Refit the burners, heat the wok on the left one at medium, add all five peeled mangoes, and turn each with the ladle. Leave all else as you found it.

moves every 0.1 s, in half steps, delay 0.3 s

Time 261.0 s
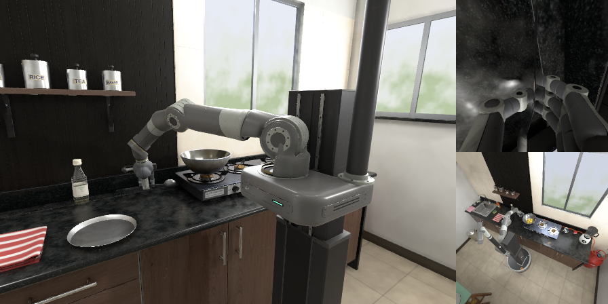C512 R386616567495591542473458587000t500494671i530512676m500513677r470512677e456513475

hold
hold
hold
hold
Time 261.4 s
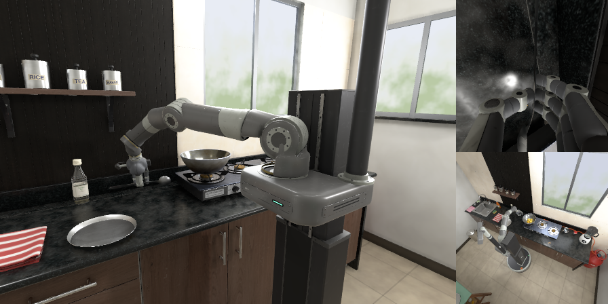C512 R381610563495591542473458587000t500494671i530512676m500513677r470512677e454513473

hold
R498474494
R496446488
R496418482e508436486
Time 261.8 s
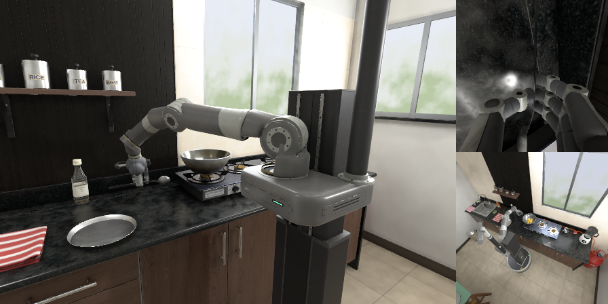C512 R380610562495591542473458587000t500494671i530512676m500513677r470512677e454513473

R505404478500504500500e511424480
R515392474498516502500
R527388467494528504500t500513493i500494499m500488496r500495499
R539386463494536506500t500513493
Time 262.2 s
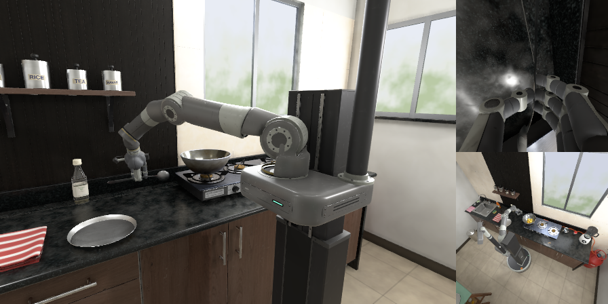C512 R380600560494591542472458587000t500494671i530512676m500513677r470512677e455504471

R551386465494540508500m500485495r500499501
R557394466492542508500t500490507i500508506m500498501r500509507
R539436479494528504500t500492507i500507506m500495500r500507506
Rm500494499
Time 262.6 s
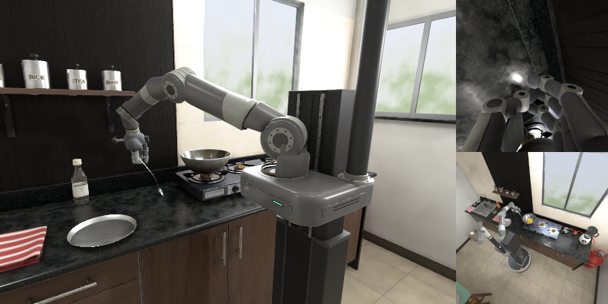C512 R385575553498591541491459591000t500499669i530500672m500514677r470499672e458485463

R500504500m500493499
Rt500506497i500496498m500494497r500496498
Rt500502499i500499499m500497499r500499500
hold
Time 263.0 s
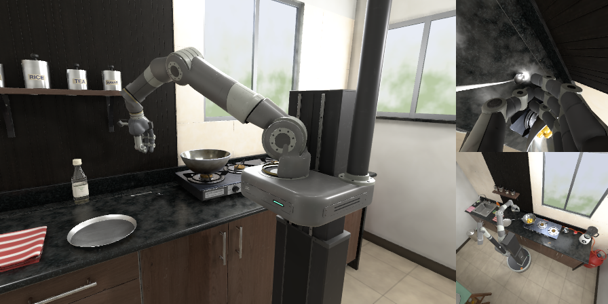C512 R393560549501593537511463592000t500492675i530506678m500513679r470506678e463473457

R500500500500500500500t500501500
R500500500
hold
hold
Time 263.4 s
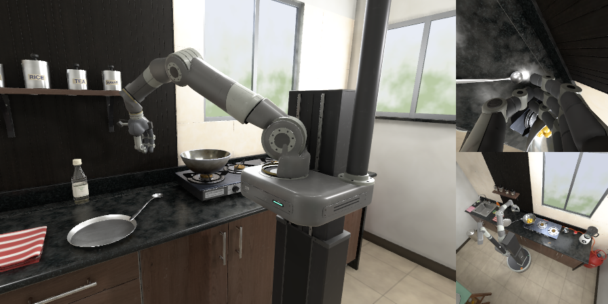C512 R393560549502593537510463592000t500492675i530505677m500512679r470505678e462474458

hold
hold
hold
hold
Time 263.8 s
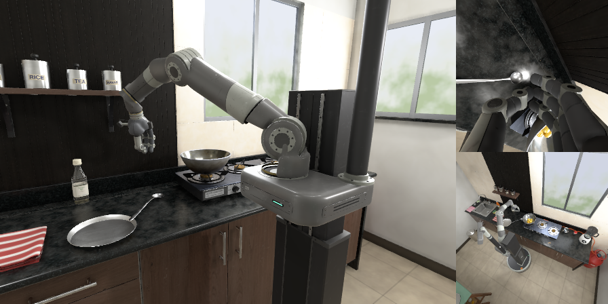C512 R393560549502593537510463592000t500492676i530505677m500512679r470505678e462474457

hold
hold
hold
hold
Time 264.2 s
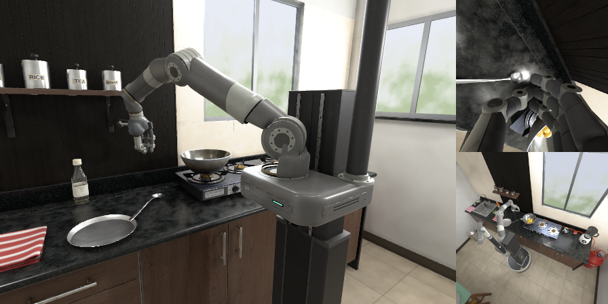C512 R393560549502593537510463592000t500492676i530505677m500512679r470505678e462474457

hold
hold
hold
hold
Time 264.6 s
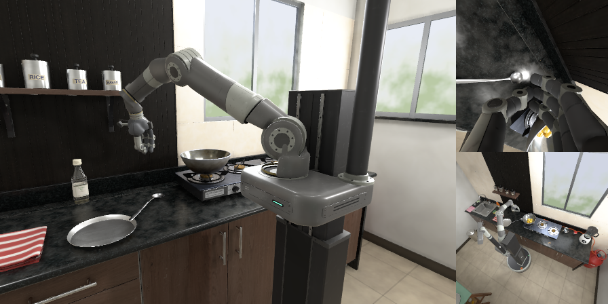C512 R393560549502593537510463592000t500492676i530505677m500512679r470505678e462474457

hold
hold
hold
hold
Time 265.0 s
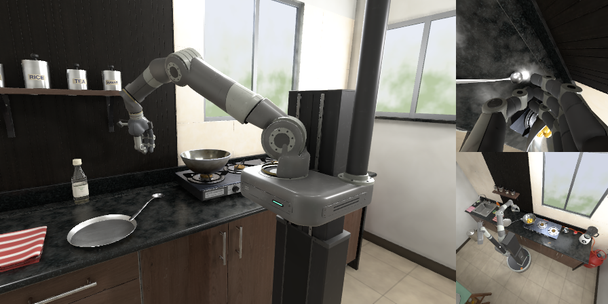C512 R393560549502593537510463592000t500492676i530505677m500512679r470505678e462474457

hold
hold
hold
hold
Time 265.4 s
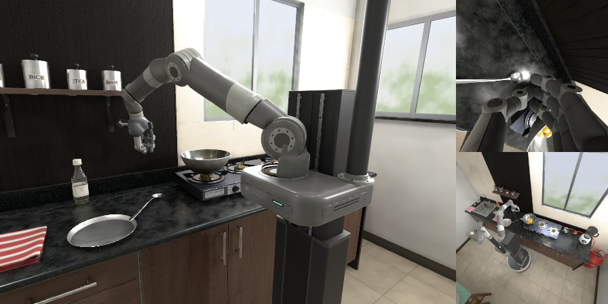C512 R393560549502593537510463592000t500492676i530505677m500512679r470505678e462474457

hold
hold
hold
hold
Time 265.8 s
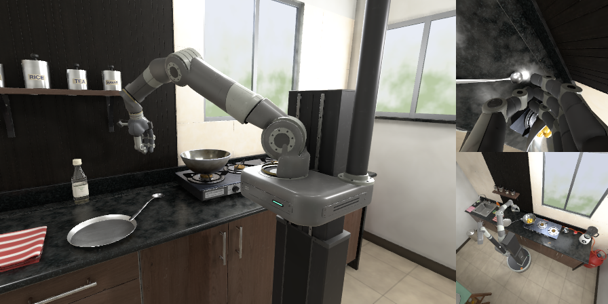C512 R393560549502593537510463592000t500492676i530505677m500512679r470505678e462474457

hold
hold
hold
hold
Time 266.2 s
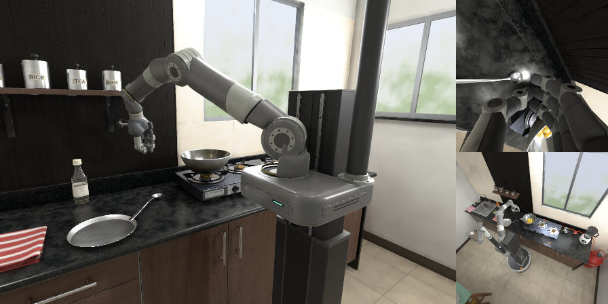C512 R393560549502593537510463592000t500492676i530505677m500512679r470505678e462474457

hold
hold
hold
hold
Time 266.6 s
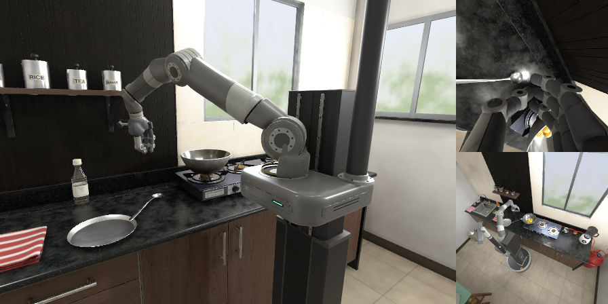C512 R393560549502593537510463592000t500492676i530505677m500512679r470505678e462474457

hold
hold
hold
hold
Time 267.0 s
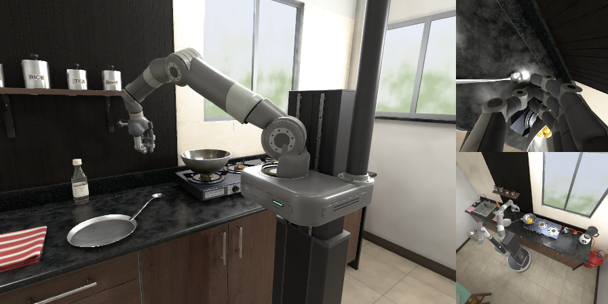C512 R393560549502593537510463592000t500492676i530505677m500512679r470505678e462474457

hold
hold
hold
hold
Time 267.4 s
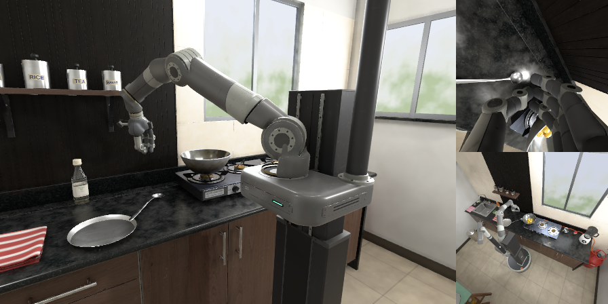C512 R393560549502593537510463592000t500492676i530505677m500512679r470505678e462474457

hold
hold
R510516486504482502500
R523534473508462506500t500498500i500503501m500499499r500503500
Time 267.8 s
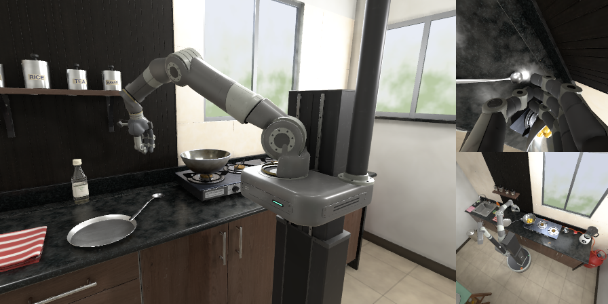C512 R393560549502593537510463592000t500492676i530505677m500512679r470505678e462474457

R531542463510450508500t500490500i500511501m500506499r500511500
R533546459510446508500t500483500i500518501m500511499r500518500
R533552459510444506500t500483500i500517500m500513500r500517500
R535554457510440508500m500509500
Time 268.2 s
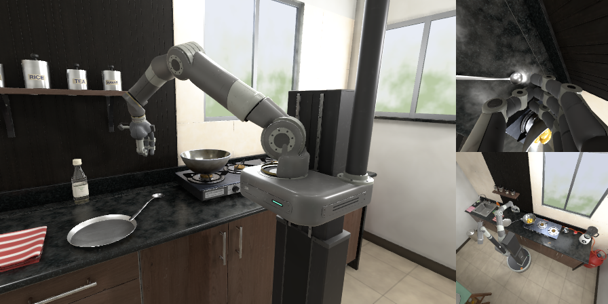C512 R395564546495592540498460592000t500491676i530506677m500512679r470506678e466467454

R533548459510444508500
R529540467508452506500
R523538471506456506500
R523538473506458506500
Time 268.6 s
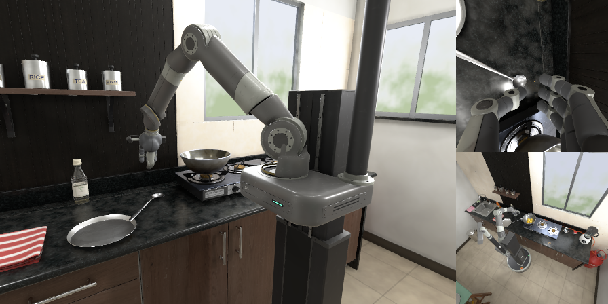C512 R402576537472587540462452579025t500475676i530524678m500524678r470524678e478455455

R525536475506460506500
R523536473506460506500
R525540471508454506500e562522584
R529546469508448508500e564534588
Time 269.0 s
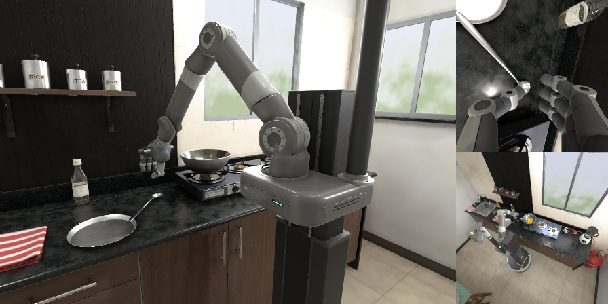C512 R407584530456583533440445558029t500473676i530526678m500525678r470525678e490452468

R527546469506450508500e566542588
R525542471506454508500
R517530480504468506500
R508514492502486502500
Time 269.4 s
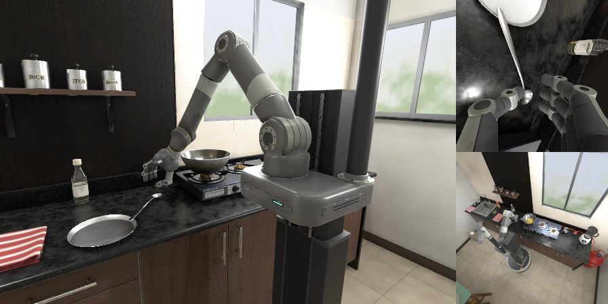C512 R413593522443579521427439531029t500473676i530526678m500525678r470525678e502456484

R502504500500496500500
hold
hold
hold
